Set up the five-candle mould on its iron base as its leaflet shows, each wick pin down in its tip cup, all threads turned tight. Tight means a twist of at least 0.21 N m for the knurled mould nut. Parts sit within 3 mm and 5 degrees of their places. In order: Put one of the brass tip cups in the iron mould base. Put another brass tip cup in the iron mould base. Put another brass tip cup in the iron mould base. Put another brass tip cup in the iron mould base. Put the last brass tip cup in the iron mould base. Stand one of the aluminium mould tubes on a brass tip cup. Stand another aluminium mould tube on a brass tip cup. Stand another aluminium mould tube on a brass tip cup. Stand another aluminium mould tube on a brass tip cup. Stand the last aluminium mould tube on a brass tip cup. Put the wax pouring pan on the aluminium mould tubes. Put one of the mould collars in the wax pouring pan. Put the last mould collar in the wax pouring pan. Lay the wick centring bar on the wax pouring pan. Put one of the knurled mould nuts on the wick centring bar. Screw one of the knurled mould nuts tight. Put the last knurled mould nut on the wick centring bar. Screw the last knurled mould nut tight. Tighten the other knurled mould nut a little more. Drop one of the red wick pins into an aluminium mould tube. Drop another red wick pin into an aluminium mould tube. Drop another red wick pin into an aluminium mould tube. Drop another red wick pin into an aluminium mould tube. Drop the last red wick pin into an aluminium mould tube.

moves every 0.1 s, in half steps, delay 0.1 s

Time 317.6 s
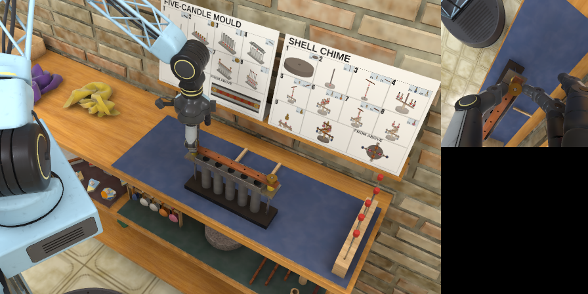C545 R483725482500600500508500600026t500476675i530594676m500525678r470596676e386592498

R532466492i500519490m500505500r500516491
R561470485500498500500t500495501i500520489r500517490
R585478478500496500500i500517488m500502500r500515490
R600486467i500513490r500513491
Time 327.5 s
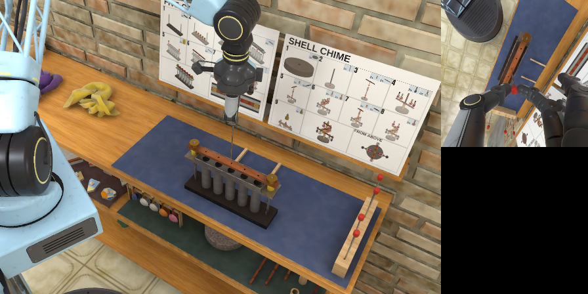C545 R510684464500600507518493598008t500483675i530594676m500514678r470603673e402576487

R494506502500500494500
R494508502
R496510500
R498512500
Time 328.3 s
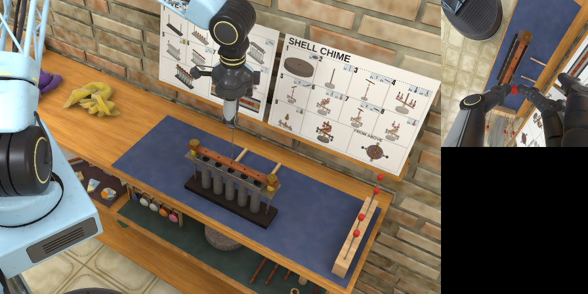C545 R509687465503600507518493598008t500483675i530594676m500514678r470603673e401577488

R498506500
R498504500
hold
hold
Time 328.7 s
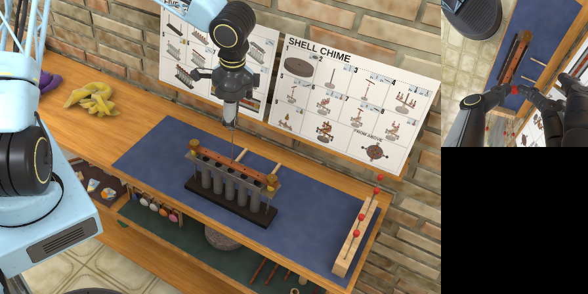C545 R509689465503600507518493598008t500483675i530594676m500514678r470603673e402578488

R498500498
hold
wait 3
R498510498
R498524498
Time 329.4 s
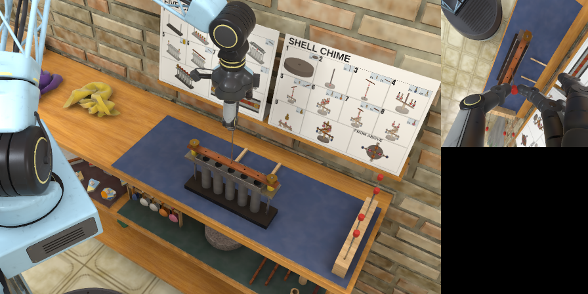C545 R509689465503600507518493598008t500483675i530594676m500514678r470603673e402578488

R498546498
R498564498
R496578498
R498582498
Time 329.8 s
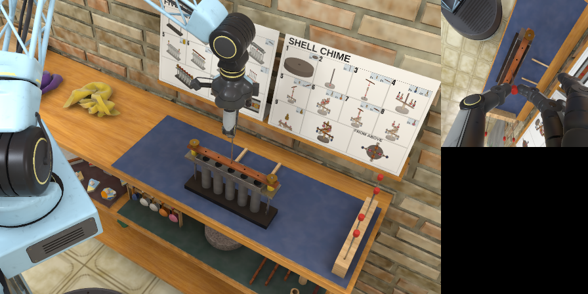C545 R510697465502600507518493598008t500483675i530594676m500514678r470603673e405581491

R498582500
R498580500
R496572498
R496558496
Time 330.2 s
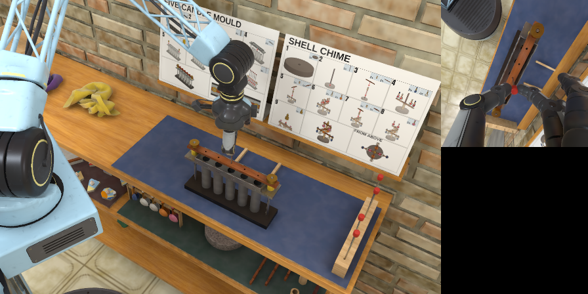C545 R510714465502600506518493598008t500483675i530594676m500514678r470603673e412589495

R498542498
R498528500
R498516498
R498510498
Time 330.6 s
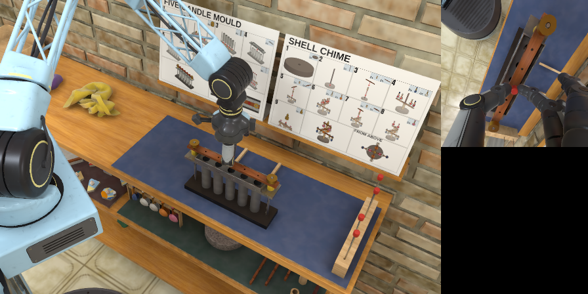C545 R510724465503600507518493598008t500483675i530594676m500514678r470603673e416593498

hold
hold
hold
R498502500t500511496m500483493r500503499
Rt500499500m500499500r500501500
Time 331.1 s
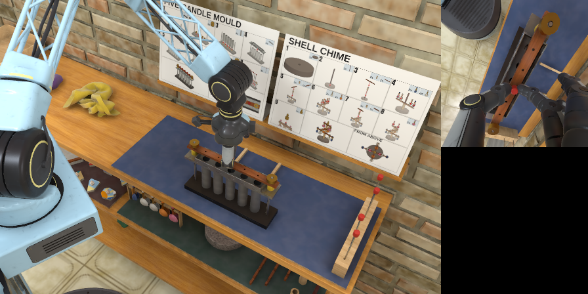C545 R510725465503600507518493598008t500483675i530594676m500514678r470603673e416594498

Rm500501500
R498500498
R498492498t500500499m500501500
R502484498t500499500i500502499m500501500r500502499
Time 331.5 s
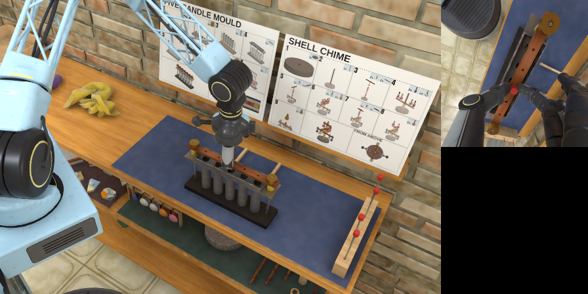C545 R510725465503600507517493598012t500480676i530594676m500516678r470603674e416594498

R516472491500498500500t500495500i500506497m500505500r500505497
R533464482498496500500t500490500i500517491m500510500r500509494
R558466467498494500500i500520488m500510500r500514490
R580474456498494500500t500494500i500519488m500506500r500510493
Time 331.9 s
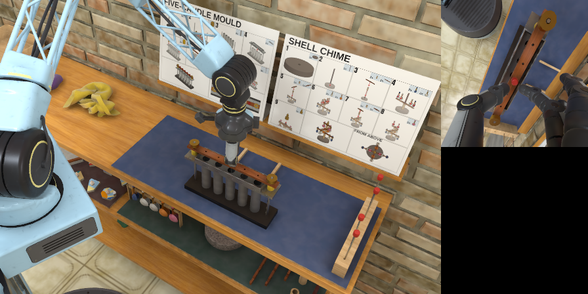C545 R513720463503600506516493598020t500477676i530601673m500521678r470607671e418592496

R595482447498494500500t500498500i500513490r500514489e606534491
R597488443498492500500i500509493e611540486
R597494441498490500500i500506495r500505495
R599498441498490500500i500504497r500504496
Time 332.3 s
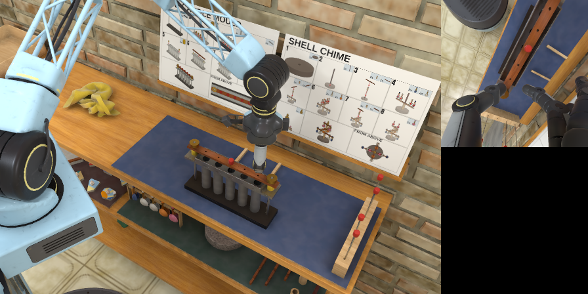C545 R529716455502600505512495599032t500471676i530619661m500526678r470619662e435594493

R599500441498492500500
R597502441498492498500
R597504443498492498500
R597506441498492498500
